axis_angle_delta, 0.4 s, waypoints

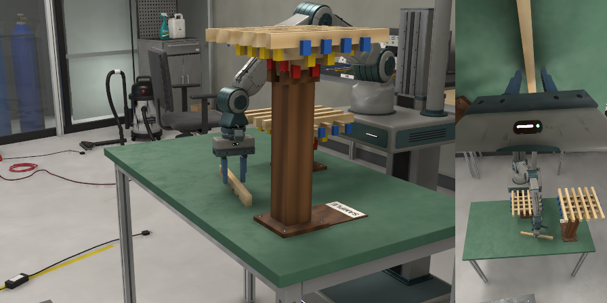R 675 142 810, 0 1 -100, 98 -22 0, 40. Base. Camera 1369 1476 1293, -44 -86 -26, -89 45 -1

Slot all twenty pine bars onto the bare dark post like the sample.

position: 0.0 -0.1 -1.1; rotation: 0.13 -0.97 -0.20 0.1
base: 0.0 0.0 0.0
